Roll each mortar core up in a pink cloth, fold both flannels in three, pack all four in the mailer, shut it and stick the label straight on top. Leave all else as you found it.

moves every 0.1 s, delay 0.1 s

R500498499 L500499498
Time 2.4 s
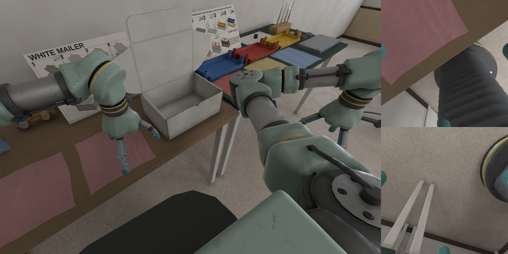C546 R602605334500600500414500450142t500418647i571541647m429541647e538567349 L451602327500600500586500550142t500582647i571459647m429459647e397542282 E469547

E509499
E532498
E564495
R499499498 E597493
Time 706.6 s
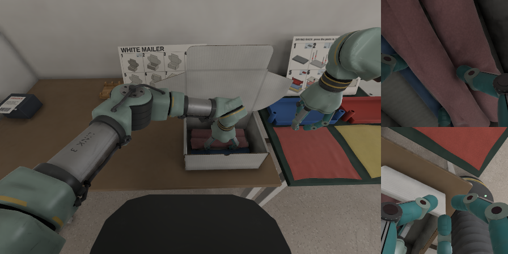C550 R588601339500600500500500400020t500482647i516509646m484509646e631556285 L530645354500598521498479598075t500526647i548472647m452472647e465569324 E500550

Lt500507500
hold
hold
hold
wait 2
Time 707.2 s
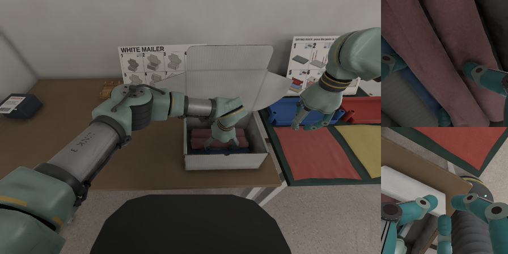C550 R588601339500600500500500400020t500482647i516509646m484509646e631556285 L531646354500598521498479598081t500534646i549472647m452472647e465569324 E500550

L499498498
hold
L499497497
L499496496
L499494496
L499493496
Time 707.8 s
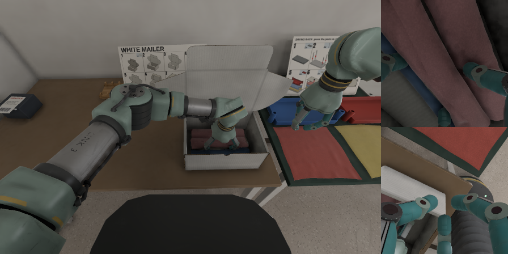C550 R588601339500600500500500400020t500482647i516509646m484509646e631556285 L531645353500598521498479598081t500534646i549472647m452472647e465568324 E500550

L499491497
L499490497
L499489498
L499488498
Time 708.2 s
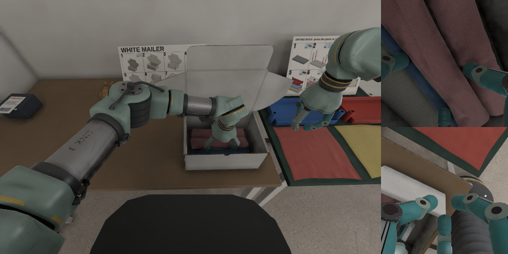C550 R588601339500600500500500400020t500482647i516509646m484509646e631556285 L531643353500598521498479598081t500534646i549472647m452472647e464567325 E500550

L499486498
L499484498
L499484498
L499487498
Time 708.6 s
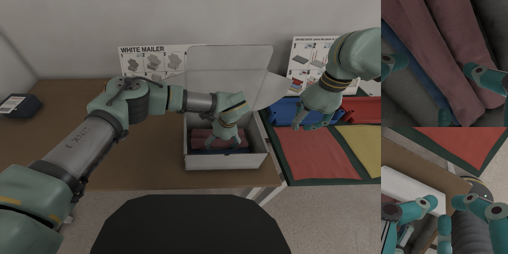C550 R588601339500600500500500400020t500482647i516509646m484509646e631556285 L531639352500598521498479598081t500534646i549472647m452472647e464564325 E500550

hold
hold
L498498499
hold
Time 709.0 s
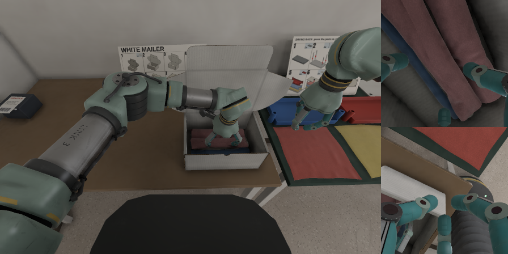C550 R588601339500600500500500400020t500482647i516509646m484509646e631556285 L531636352500598521498479598081t500534646i549472647m452472647e463562326 E500550

hold
L499498499
R499494498e499497501 L499494499e502498499
R499487498e499490501 L499487499e502491499
R499477499e499480501 L499477499e502481499
R499470499e499474502 L499470498e502473500
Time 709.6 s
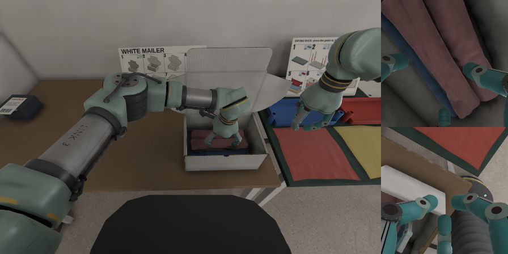C550 R588601338500600500501500400020t500482647i516509646m484509646e631557284 L530636351500598521497479598081t500534646i549472647m452472647e463563323 E500550

R499467499e499472503 L499467498e502472500
R499470498e499475502 L499470499e502474500
R499474499e499478502 L499475499e502479499
R499474499e499477502 L499475499e502477499
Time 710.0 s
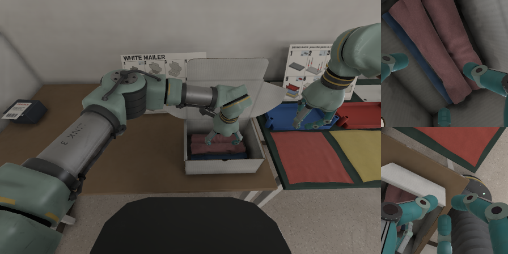C550 R588602334500600500501500400020t500482647i516509646m484509646e631559280 L530637347500598521497479598081t500534646i549472647m452472647e463565320 E500550

R498473499e498476502 L499474499e502476499
R498472499e499474502 L499472499e502474499
R498475498e499476501 L499475498e503477499
R499482498e499482501 L499482498e503483499
